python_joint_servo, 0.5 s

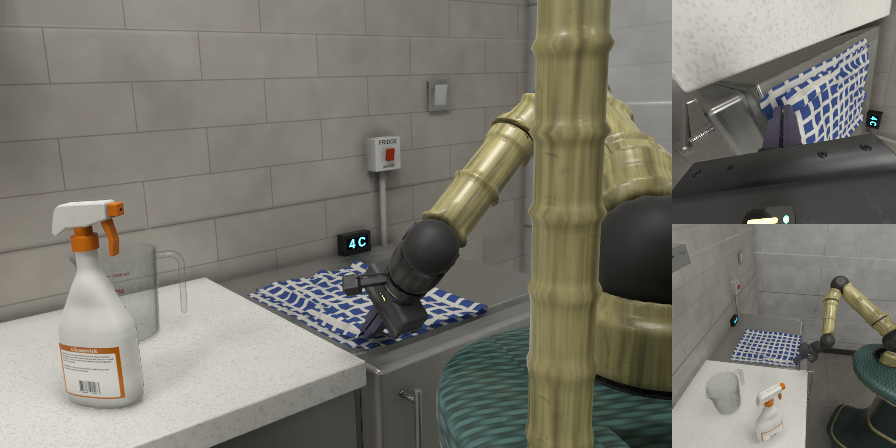R joints 21 64 59 142 34 -62 -151, 468 200 30, 60 29 -74, 67 32 67, 2. Torso joints 683. Camera -432 353 401, 97 -11 -21, -13 -99 -5
arm.servo_j([0.362, 1.121, 1.035, 2.474, 0.598, -1.088, -2.641])
arm.gripper.move(0.002)
torso.move(0.683)

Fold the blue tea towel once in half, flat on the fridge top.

arm.servo_j([0.303, 1.156, 1.019, 2.489, 0.586, -1.159, -2.599])
arm.gripper.move(0.000)
